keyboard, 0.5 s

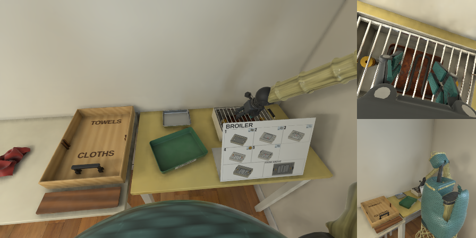R 393 661 652, -3 92 40, 100 0 8, 74. Base. Head -4 47. Camera 764, 0 73 68, 100 0 0

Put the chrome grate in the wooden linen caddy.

> a71 r34 s8 k1 q7 l1 x10
